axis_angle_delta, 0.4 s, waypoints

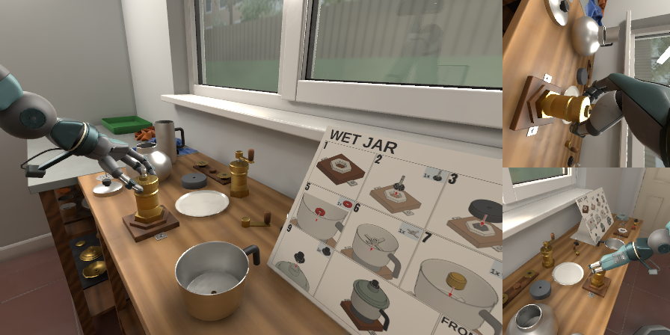R 560 75 909, 50 -40 -76, 63 78 1, 56, tips 15 11 124, 24 82 125, 6 82 125. Base. Camera 398 -480 1152, 62 70 -36, 75 -66 2

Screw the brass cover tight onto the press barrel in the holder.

position: 0.3 -0.1 0.0; rotation: 0.58 0.46 -0.67 33.8; gripper: 3.8; thumb: 0.1 1.4 -0.1; index: 0.0 -0.5 0.0; middle: 0.0 -0.5 -0.1
base: 0.0 0.0 0.0
